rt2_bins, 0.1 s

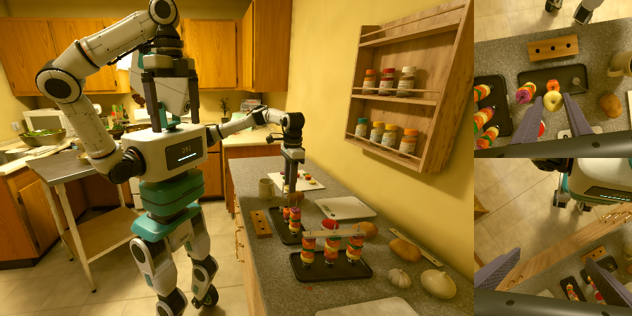R 323 -185 1383, 0 0 -100, 0 100 0, 128. L 538 156 1093, 1 0 -100, -64 77 0, 39. Base. Camera 779 -590 1487, -51 79 -33, 84 54 -2

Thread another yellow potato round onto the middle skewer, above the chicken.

0 128 128 128 128 128 128 0 128 127 117 128 128 128 181 128 128 128
